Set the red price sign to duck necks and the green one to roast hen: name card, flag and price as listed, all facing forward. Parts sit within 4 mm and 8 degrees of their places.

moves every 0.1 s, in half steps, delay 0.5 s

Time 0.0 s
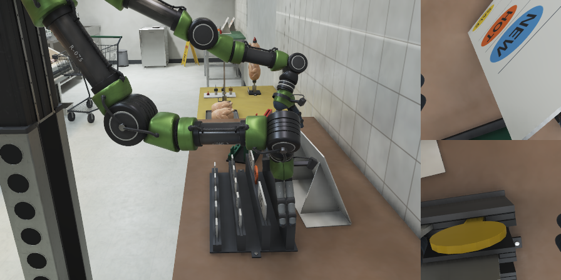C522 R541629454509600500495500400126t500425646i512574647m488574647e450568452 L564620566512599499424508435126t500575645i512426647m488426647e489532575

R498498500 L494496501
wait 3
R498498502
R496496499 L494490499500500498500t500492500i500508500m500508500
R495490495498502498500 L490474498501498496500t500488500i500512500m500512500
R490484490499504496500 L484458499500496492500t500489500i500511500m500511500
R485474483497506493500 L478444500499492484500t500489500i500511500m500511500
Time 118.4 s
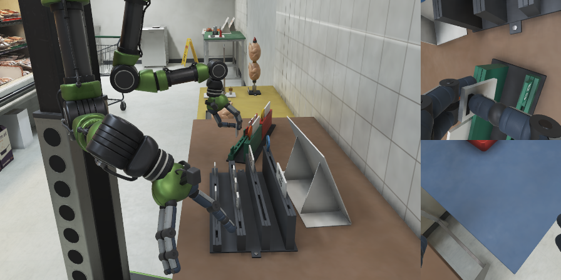C522 R491605385542581460431500428126t500425646i512574647m488574647e417573471 L517625595552582476419556516000t500489633i512477649m488477649e422571580

L515568582
L509558550
L503538525
hold
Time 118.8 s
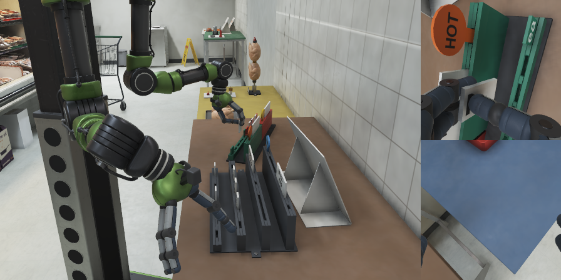C522 R492605385542581460431500428126t500425646i512574647m488574647e417573471 L522630617551582474419556519000t500489633i512477649m488477649e436574583

hold
L498502500500500500500
hold
hold
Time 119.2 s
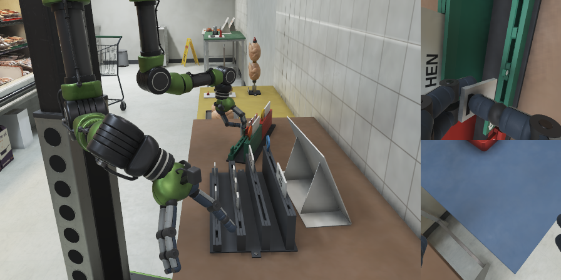C522 R492605385542581460431500428126t500425646i512574647m488574647e417573471 L524640630550582473420556521000t500489633i512477649m488477649e444574588

hold
L498508500500500498500
L498516500
L498524498
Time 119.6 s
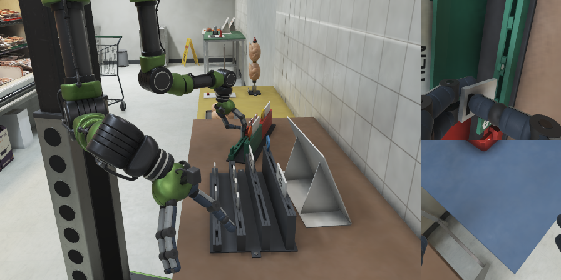C522 R491605385542581460431500428126t500425646i512574647m488574647e417573471 L524642630550582473420556522000t500489633i512477649m488477649e444574588

L498528500
L498528500
L498528502
hold
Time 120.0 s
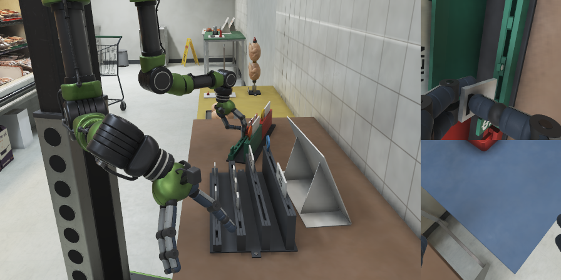C522 R492605385542581460431500428126t500425646i512574647m488574647e417573471 L524643630550582473420556522000t500489633i512477649m488477649e444574588

L500510502
hold
hold
L498500500
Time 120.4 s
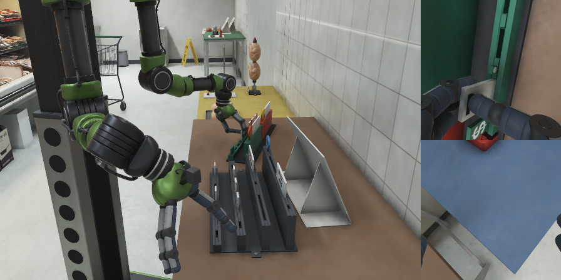C522 R492605385542581460431500428126t500425646i512574647m488574647e417573471 L524647630551582473420556522000t500489633i512477649m488477649e444574589

hold
Lt500499500i500492501m500492501
Li500491501m500491501
Li500490501m500490501
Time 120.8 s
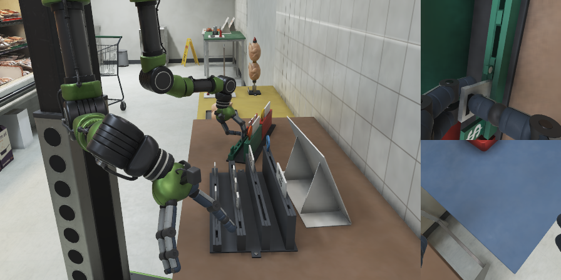C522 R491605385542581460431500428126t500425646i512574647m488574647e417573471 L524649630551582473420556522000t500489633i512477649m488477649e445574589

Li500494500m500494500
Li500496498m500496498
Li500496498m500496498
hold
Li500496498m500496498
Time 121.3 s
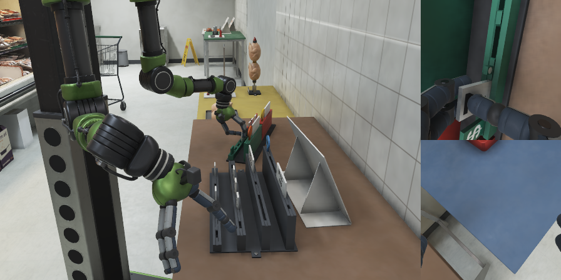C522 R492605385542581460431500428126t500425646i512574647m488574647e417573471 L524649630551582473420556522002t500488633i512469650m488469650e444574589

Li500496498m500496498
Li500496498m500495498
Li500496499
Lm500498500
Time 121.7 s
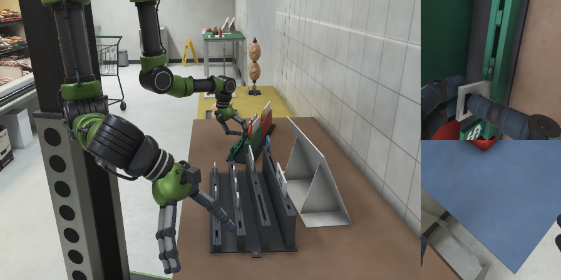C522 R492605385542581460431500428126t500425646i512574647m488574647e417573471 L524649630551582473420556522006t500488633i512465649m488464649e444574589

hold
hold
L496480501
L491460502
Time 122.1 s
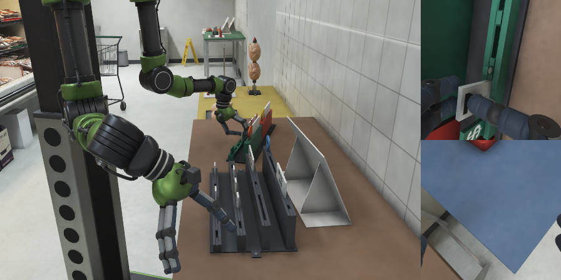C522 R492605385542581460431500428126t500425646i512574647m488574647e417573471 L524649630551582473420556522011t500488633i512460647m488459646e444574589

L489438496
L485424485
L478420453500498500500
L474424420502496500500
L470434391502494500500
L467444374502494500500
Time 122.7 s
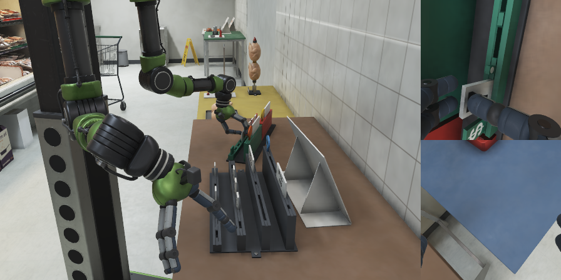C522 R492605385542581460431500428126t500425646i512574647m488574647e417573471 L524645630551582474420556522012t500488633i512459646m488459647e443574588

L466454367500494500500
L467464363500494498500
L469470364500492498500
L469476362502490498500
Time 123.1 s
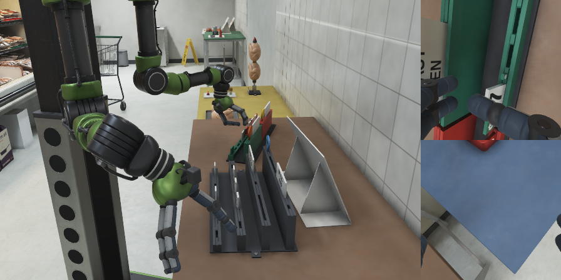C522 R492605385542581460431500428126t500425646i512574647m488574647e417573471 L521634623551582475420556521012t500488633i512459646m488459647e435574582

L471480360502490500500
L474482359502490500500
L478486357500490500500
L482490356500488498500
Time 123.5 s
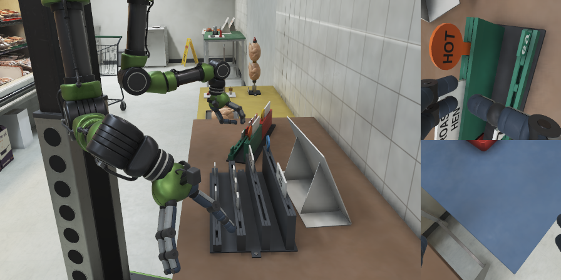C522 R491605385542581460431500428126t500425646i512574647m488574647e417573471 L517626601552583478419555519012t500488633i512459646m488459647e420571579

L485492355500488498500
L488494355502488498500
L491494354502488500500
L493496352500488500500
